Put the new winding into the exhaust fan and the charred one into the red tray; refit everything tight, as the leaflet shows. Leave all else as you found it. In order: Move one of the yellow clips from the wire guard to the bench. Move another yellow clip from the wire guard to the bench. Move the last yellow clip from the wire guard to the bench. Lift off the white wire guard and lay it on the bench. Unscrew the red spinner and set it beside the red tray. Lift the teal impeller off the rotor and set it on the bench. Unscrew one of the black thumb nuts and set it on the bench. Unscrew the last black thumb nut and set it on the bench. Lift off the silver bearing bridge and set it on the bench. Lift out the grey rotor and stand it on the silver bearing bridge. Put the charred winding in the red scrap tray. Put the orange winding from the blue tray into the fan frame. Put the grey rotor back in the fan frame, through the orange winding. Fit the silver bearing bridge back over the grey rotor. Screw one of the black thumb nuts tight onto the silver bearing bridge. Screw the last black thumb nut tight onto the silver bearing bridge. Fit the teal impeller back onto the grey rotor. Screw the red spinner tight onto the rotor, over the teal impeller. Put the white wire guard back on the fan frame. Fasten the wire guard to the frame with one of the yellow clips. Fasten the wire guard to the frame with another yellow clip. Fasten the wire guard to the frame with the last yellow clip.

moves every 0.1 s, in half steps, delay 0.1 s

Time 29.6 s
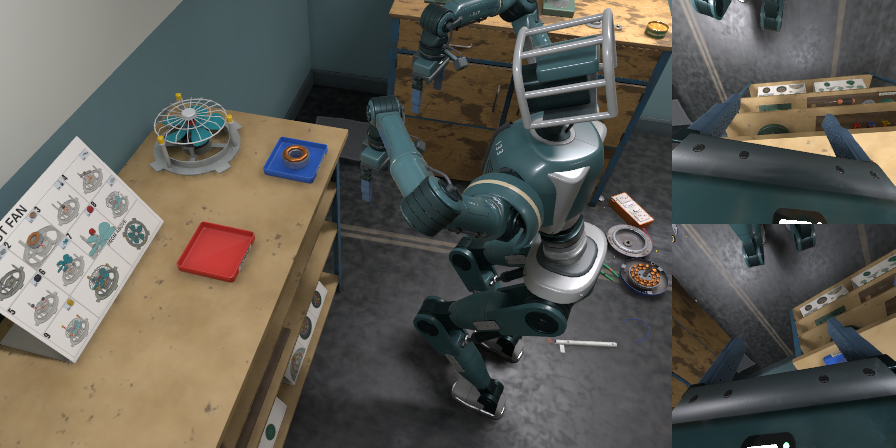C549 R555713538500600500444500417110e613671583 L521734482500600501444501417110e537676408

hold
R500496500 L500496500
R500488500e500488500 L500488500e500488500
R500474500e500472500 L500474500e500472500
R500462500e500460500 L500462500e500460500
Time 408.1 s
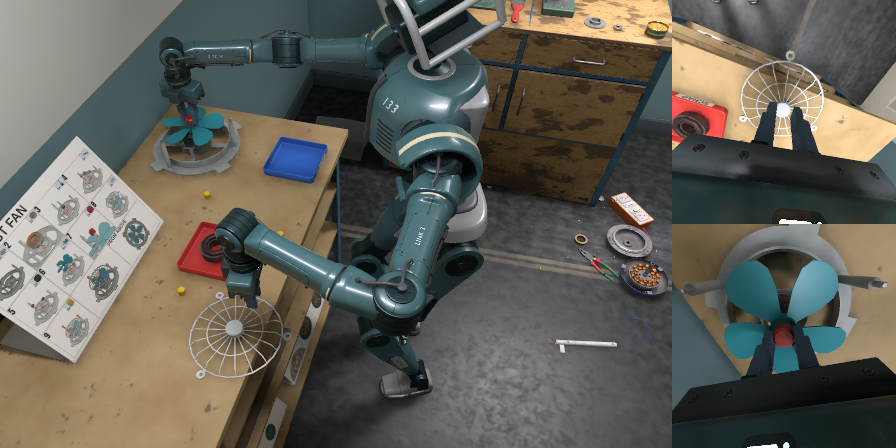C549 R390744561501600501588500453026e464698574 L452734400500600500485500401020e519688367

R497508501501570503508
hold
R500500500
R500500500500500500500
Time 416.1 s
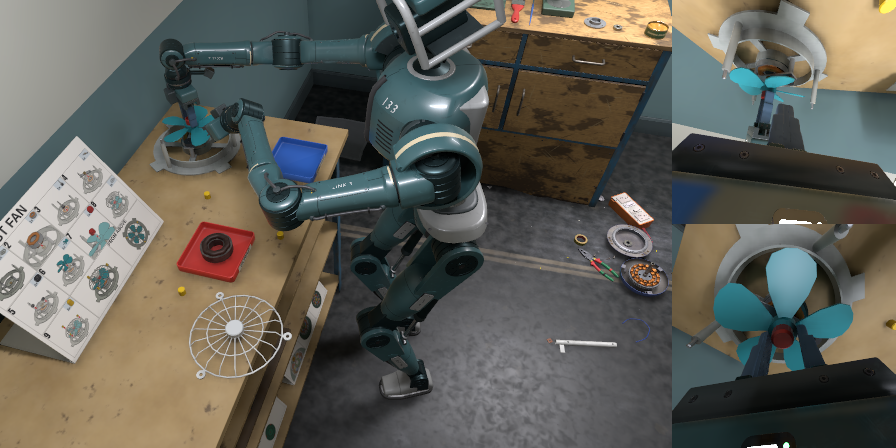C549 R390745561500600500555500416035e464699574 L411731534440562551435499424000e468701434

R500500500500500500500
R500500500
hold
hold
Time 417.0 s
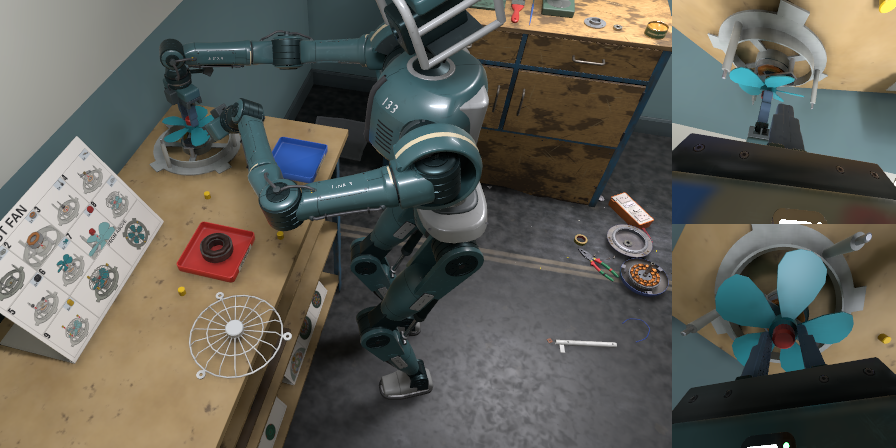C549 R390745561500600500576500435035e464699574 L411731534440562551435499424000e468701434

R500500500501388498500
R500498500501388498500
R501498498500388500500
R500498500500388500500
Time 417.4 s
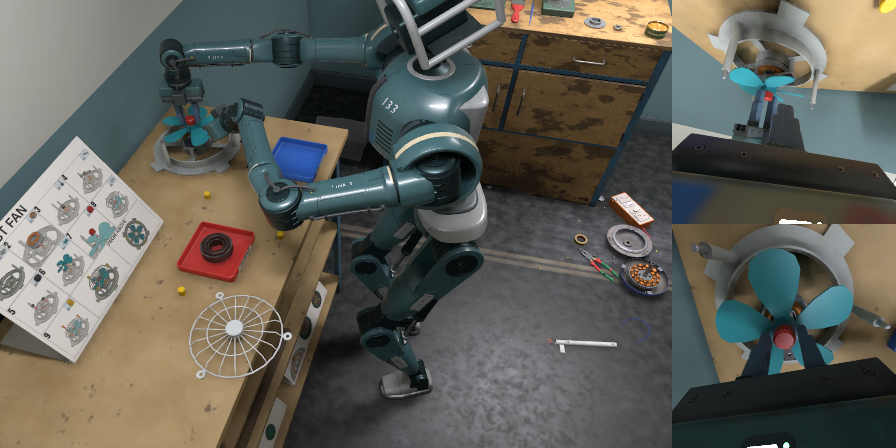C549 R390745561500600501600500510035e464697574 L411731534440562551435499424000e468701434

R500500500500388500500
R500500500500388500500
R500500500500386500500
R499500502500388500500
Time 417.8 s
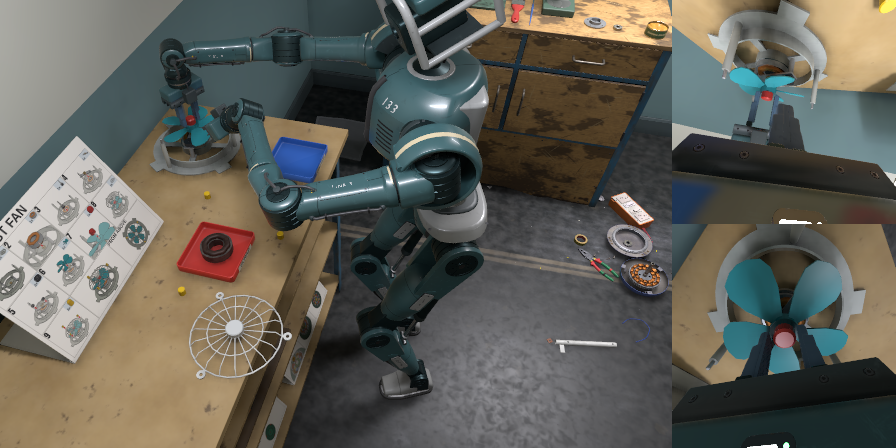C549 R390745561500600500562500579035e464697575 L411731534440562551435499424000e468701434

R499500502501388498500
R500498500501388498500
R501498498500388500500
R500498500500388500500
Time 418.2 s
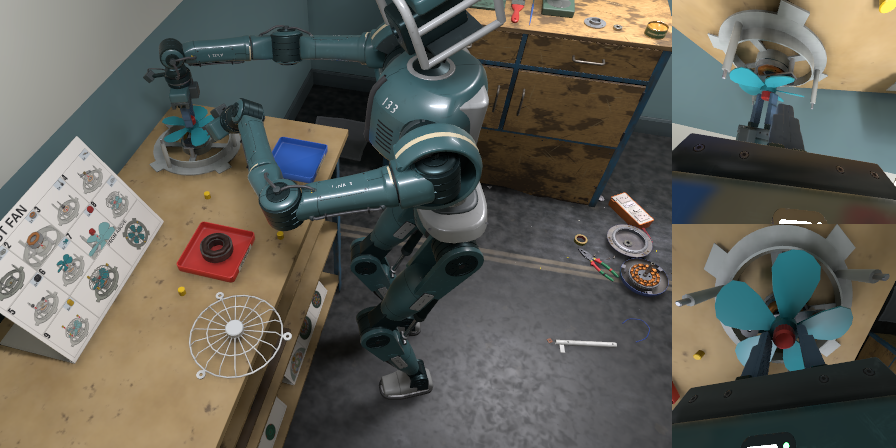C549 R390745561500600501486499599035e464695575 L411731534440562551435499424000e468701434

R500500500500388500500
R500500500500388500500
R500500500500386500500
R500500500501388498500
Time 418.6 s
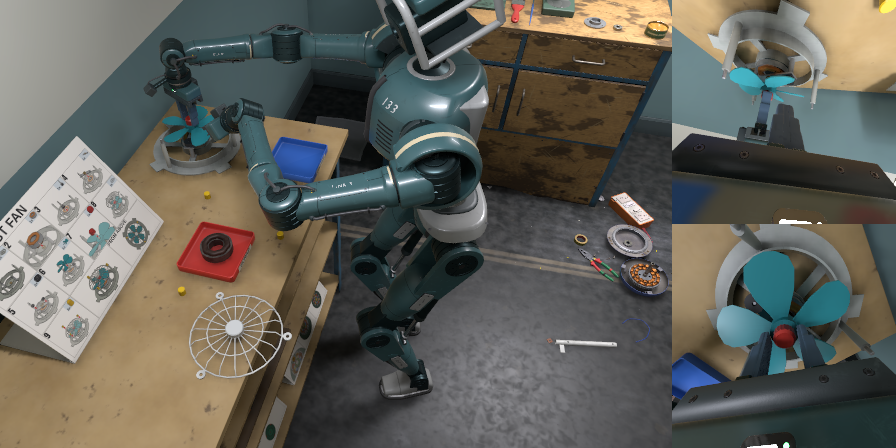C549 R390744561499600500419499558035e464695576 L411731534440562551435499424000e468701434

R500498500501388498500
R500498500500388500500
R500498500500386500500
R500500500501394498500
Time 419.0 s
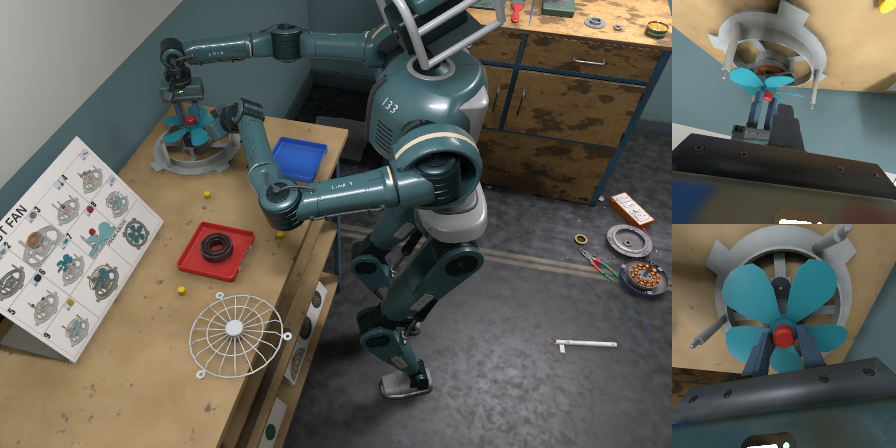C549 R390744561499600500402499481035e464694577 L411731534440562551435499424000e468701434

R500500500501432498500
hold
R500500500
R500500500500500500465
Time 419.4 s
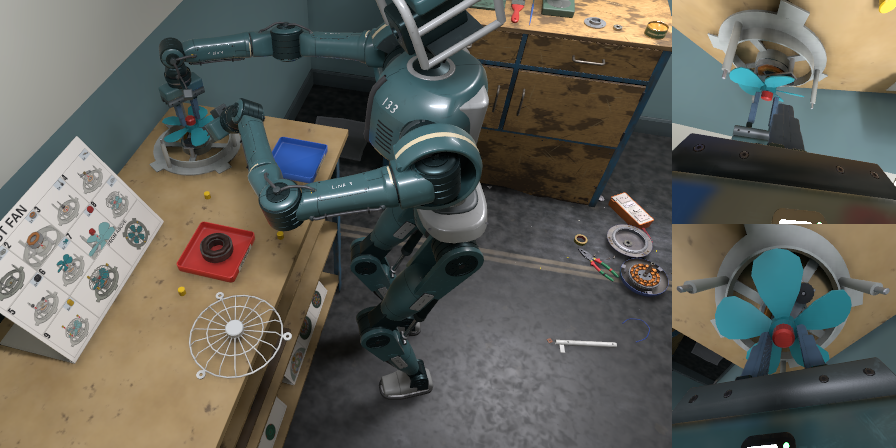C549 R390744561500600501423500436035e464693576 L411731534440562551435499424000e468701434

hold
hold
hold
hold
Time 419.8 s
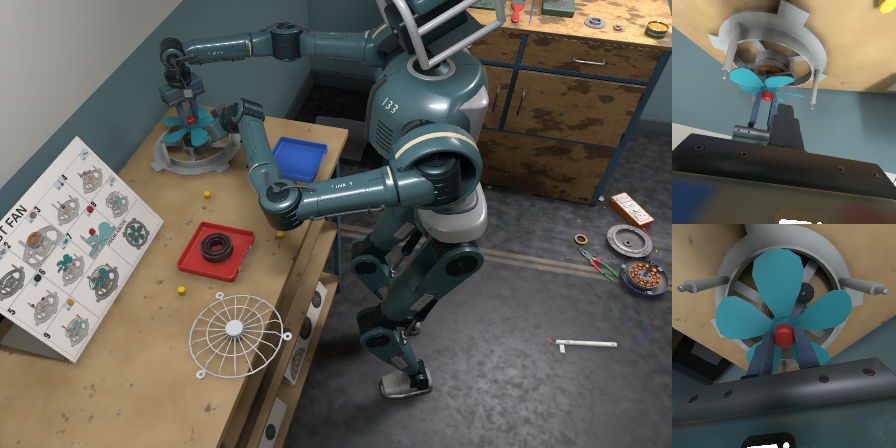C549 R390744561500600501423500436027e464693576 L411731534440562551435499424000e468701434

hold
R500504500
R500508500500508500500
R500508500500546500500e500514496
R500508500498586499500e500512496
R500508500497608501500
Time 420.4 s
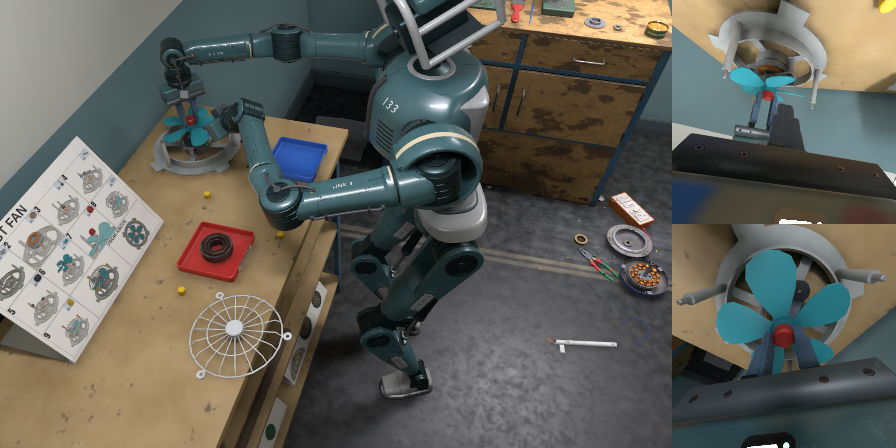C549 R390744561500600501412500453027e464694576 L411731534440561551435499424000e468701434

R500508500499612502500
R500508500500614500500
R498508499500614500500
R498508499500614500500
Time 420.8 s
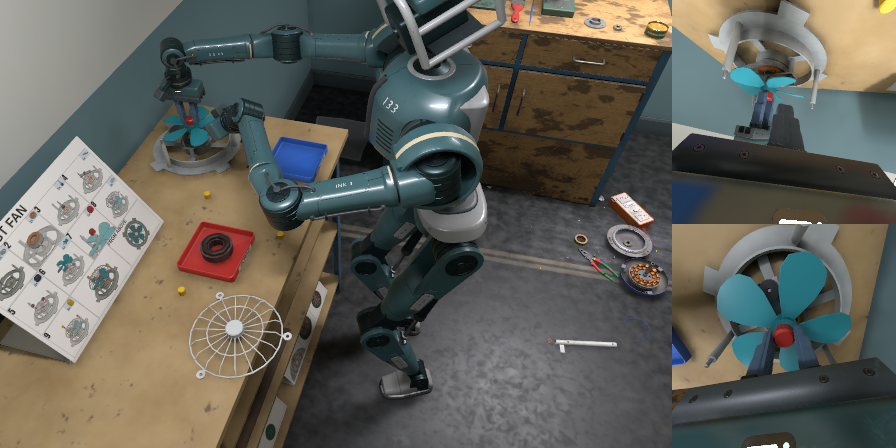C549 R390744561500600501405500530027e464695576 L411731534440562551435499424000e468701434

R500508500499614502500
R500508500499614502500
R500508500499614502500
R498508499500614500500
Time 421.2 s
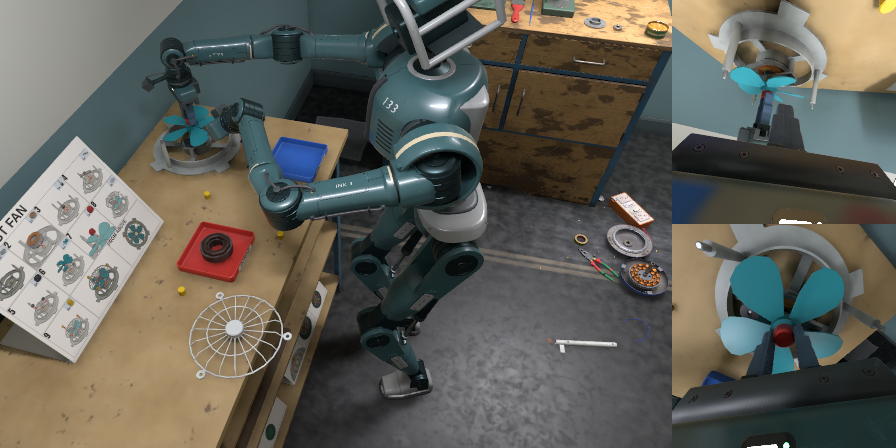C549 R390744561500600501456499590027e464695576 L411731534440562551435499424000e468701434

R498508499500614500500
R500508500499614502500
R500508500499614502500
R500508500499612502500
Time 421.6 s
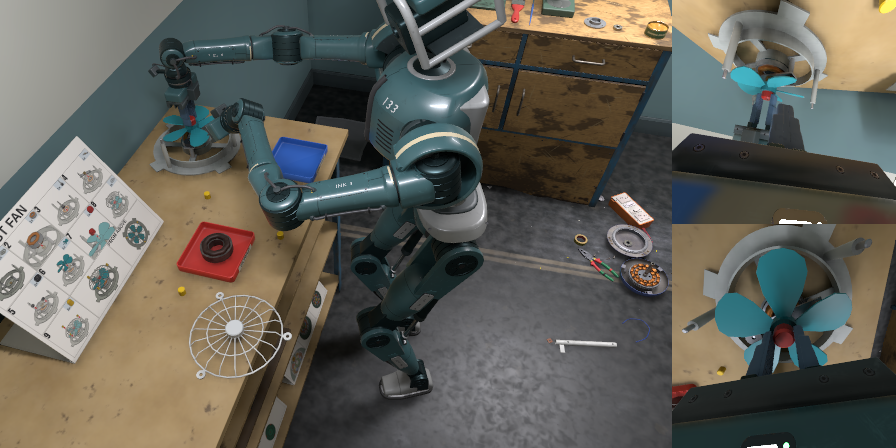C549 R390744561500600501534499594027e464696575 L411731534440562551435499424000e468701434

R498508499500614500500
R498508499500614500500e501512491
R498508499499606502500
R500508500499568502500
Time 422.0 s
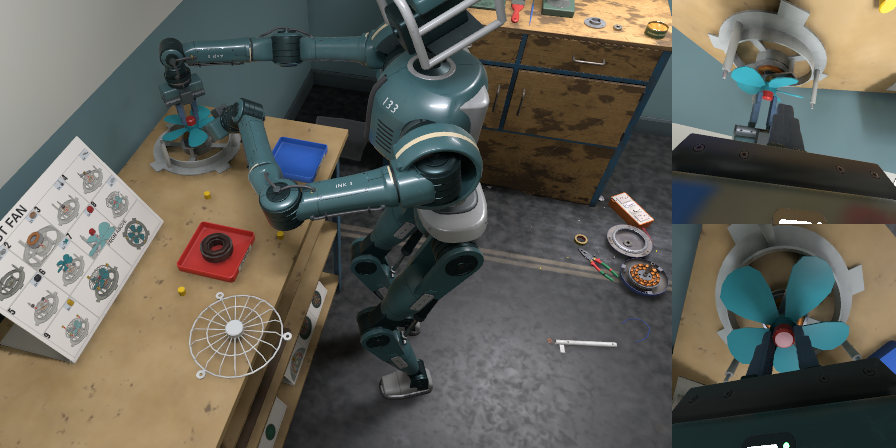C549 R390744561500600501591499541027e464697574 L411731534440561551435499424000e468701434

R498508499500528500500
hold
hold
L480516514
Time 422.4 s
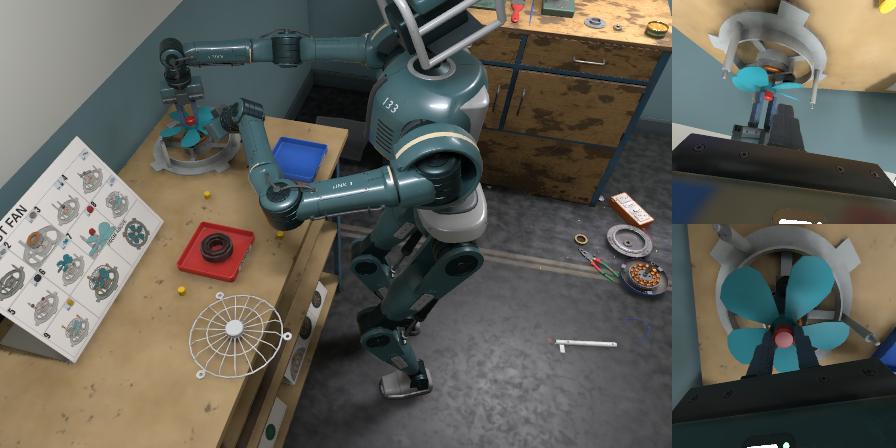C549 R390744561500600501598500521027e464697574 L411731534440561551435499424000e468701434

L462530529
L456540537
L456538537
L454538536502500501500
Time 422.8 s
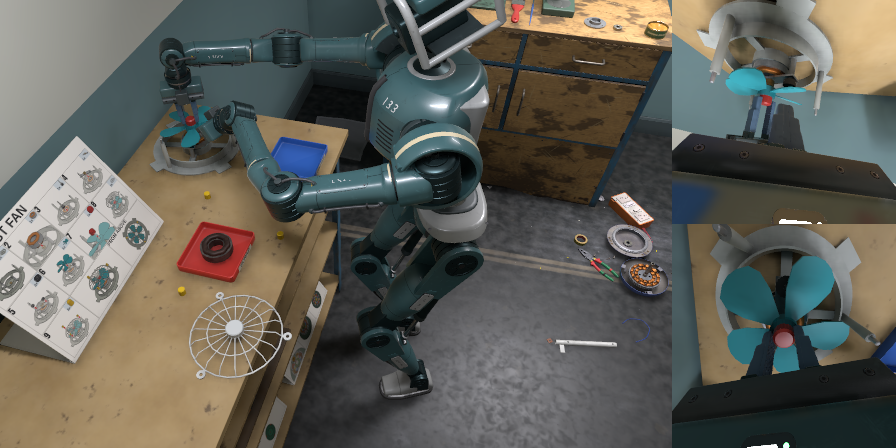C549 R390744561500600501598500521027e464697574 L404737540440562551435499424000e469702441

L457536535
L466532527
L478526517
L489522507
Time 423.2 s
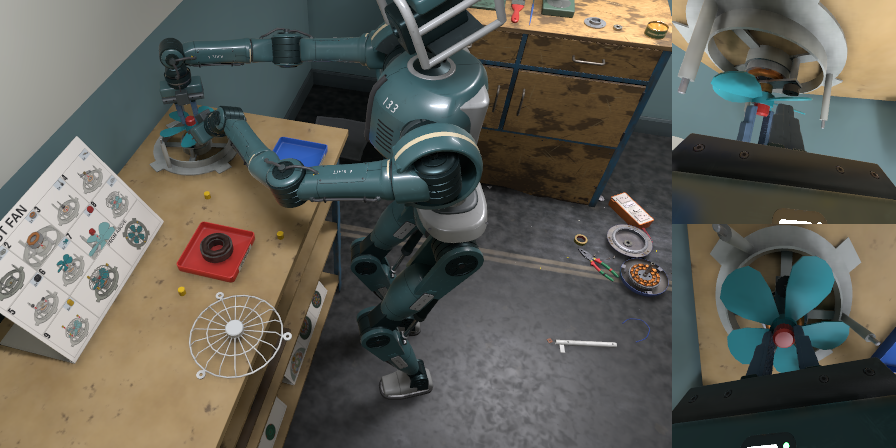C549 R390744561500600501598500521027e464697574 L396743546440561551435500424000e470704454

L495520504
L497520501
L499524502
L500520500
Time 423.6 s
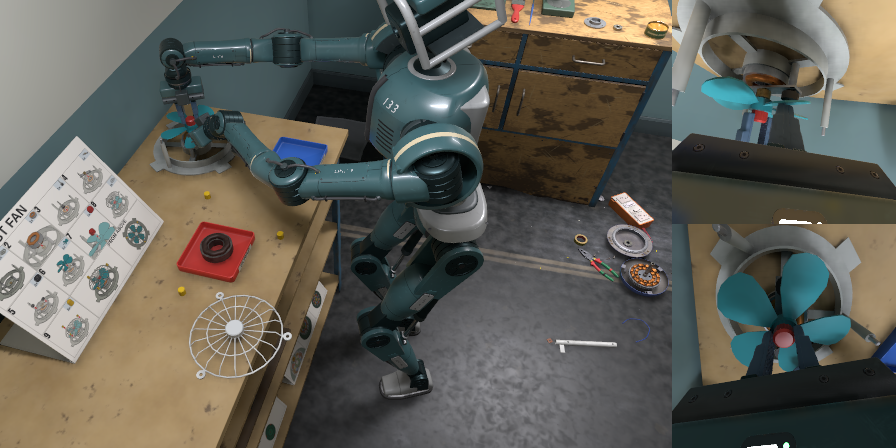C549 R390744561500600501598500521027e464697574 L396747546440561552435500424000e471706456

hold
hold
hold
L499512502
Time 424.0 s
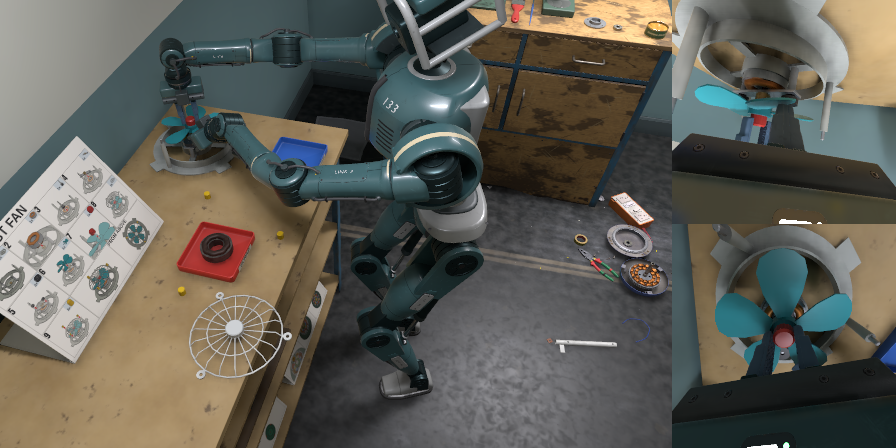C549 R390744561500600501598500521027e464697574 L396748546439561552435500424000e471707456

L499518502
hold
hold
hold
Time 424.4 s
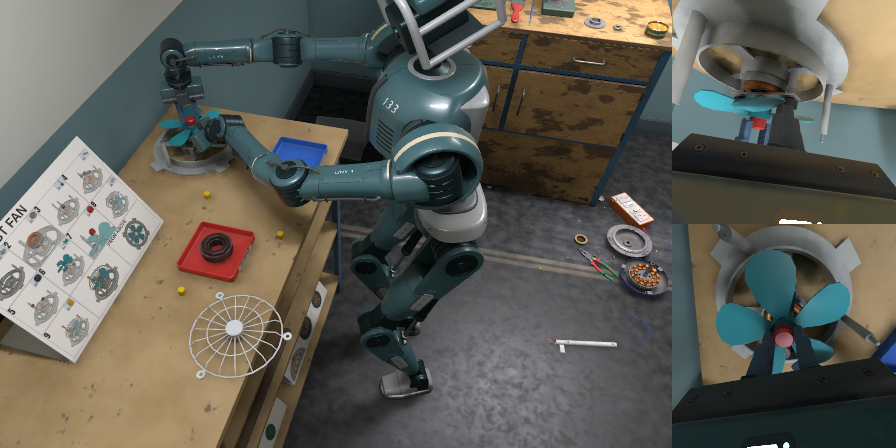C549 R390744561500600501598500521027e464697574 L395749546439560552435500424000e472707457

L500516500
L500522500
hold
hold
L500518500
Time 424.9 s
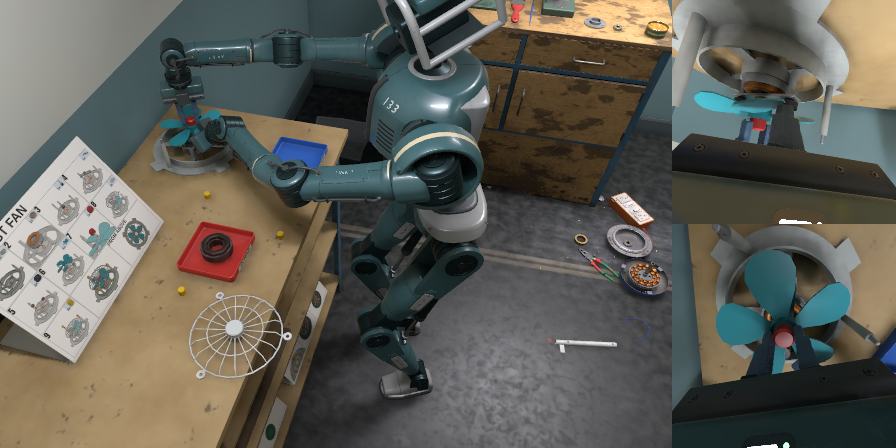C549 R390744561500600502598500521027e464697574 L396750546439560552435500424000e472708457

hold
R497508501498506499500
R497508501497540501500
R497508501497576501500
R497508501500598500500
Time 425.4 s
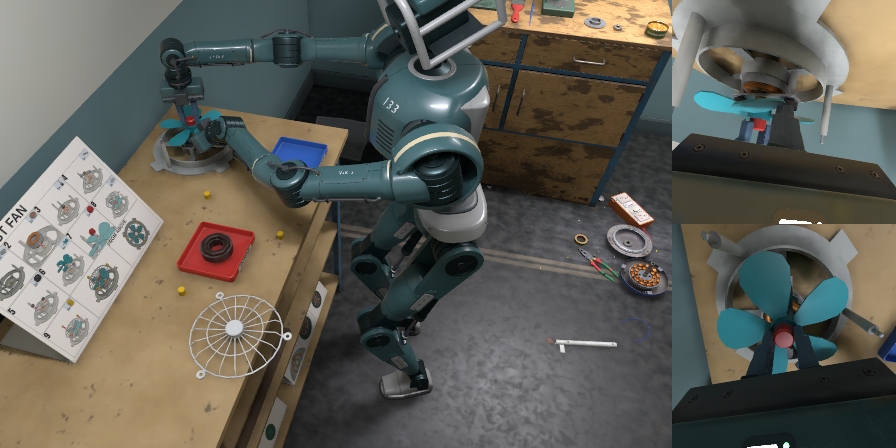C549 R390744561500600501600500503027e464698574 L395750546439560552435500424000e472708457

R497508501500596500500
R497508501500564500500
hold
R497508501498508499500
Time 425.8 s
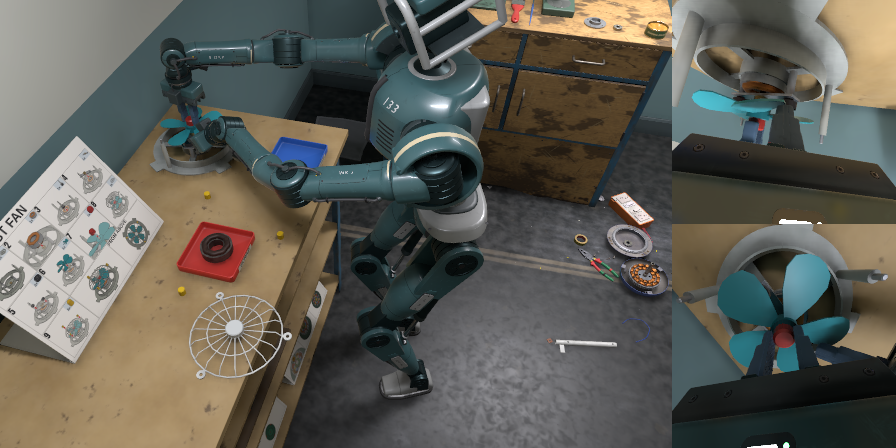C549 R391744561500600501589501453026e464698575 L395750546439559552435500424000e472708457

hold
R497508501498512499500
R497508501498550499500
R497508501498584499500
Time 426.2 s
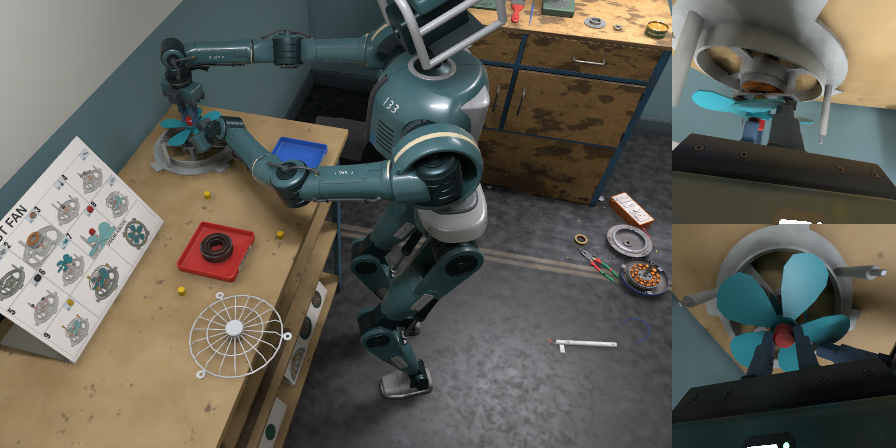C549 R391744561500600501586501448026e464698575 L395750546439559552435500424000e472708457

R497508501500568500500
R497508501500532500500
hold
hold
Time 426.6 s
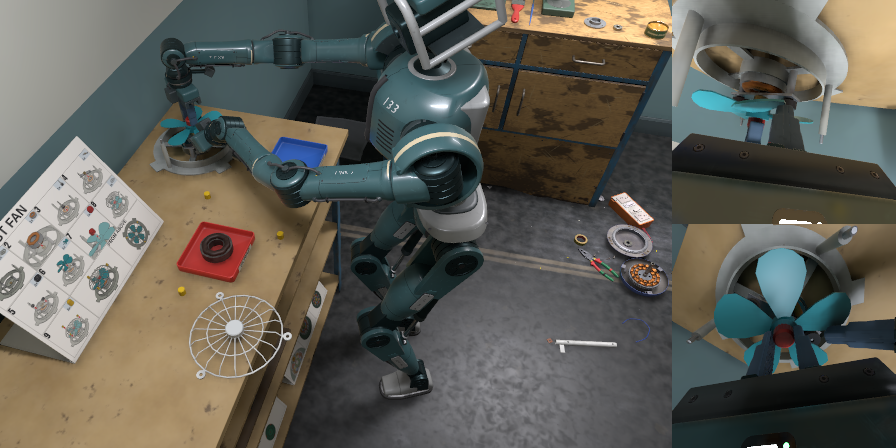C549 R391744561499600501561501421026e464699575 L395750546439559552435500424000e472708457

R497504501
R497500501498502499511
hold
R497500501
hold
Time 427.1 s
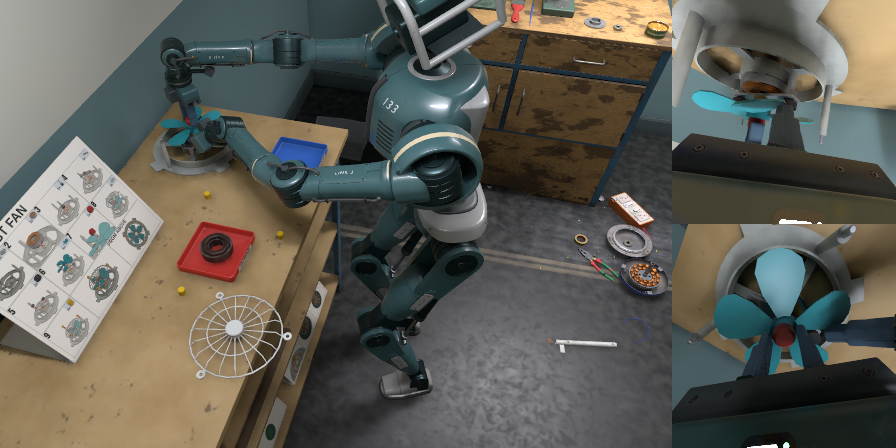C549 R391744561500600500561500420037e464699574 L395750546439560552435500424000e472708457

R497498501 L502514501
R497484501 L506494497
R502470501500498500519 L510472490496500495540
R524466507500484500500 L515466470492496486500e489480471
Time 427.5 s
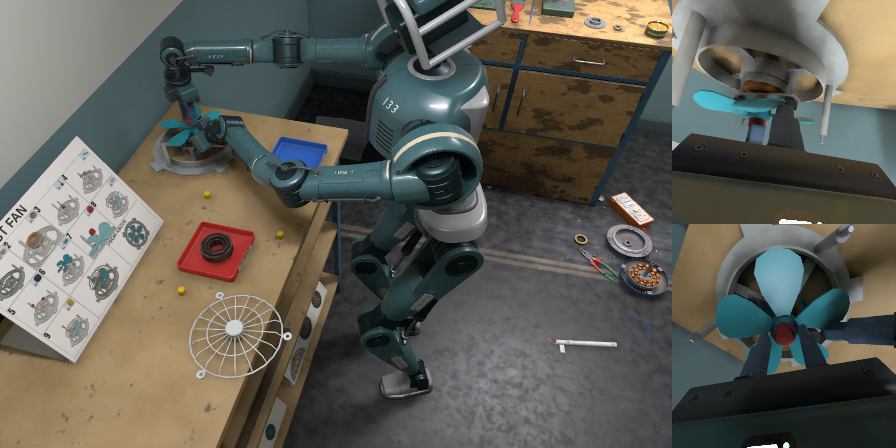C549 R390743561500600500560500420037e464698574 L396749546439560552435500424000e472707456

R551472516500468500500 L519470451485490478500
R578484529500462500500 L522482441482488471500
R596492535501460498500 L522484441482488471500
R600494535499460497500e565518600 L522484439482486471500
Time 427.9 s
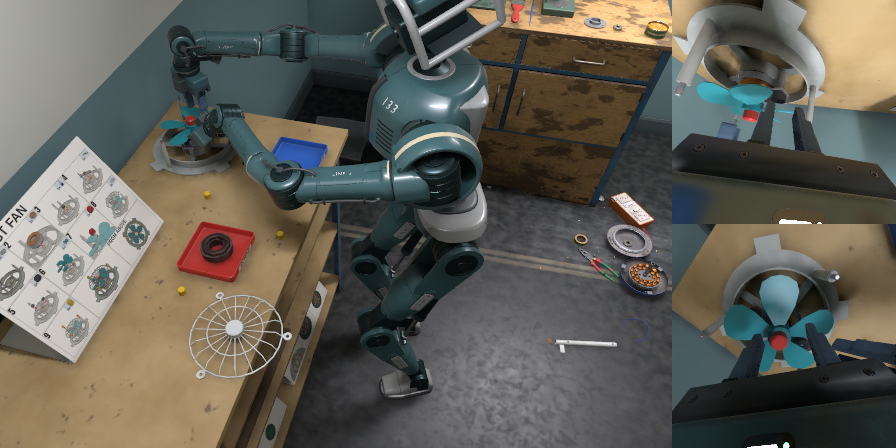C549 R399737564499600500574501432056e469701587 L399743538446572543440502420029e469702450

R599494532499460497500e568496595 L523480437482486471500
R599496532499460497500e570488587 L524480438480486470500
R599496532499458497500e571490576 L524480438481486468500
R598496531499458497500 L524480438481486468500
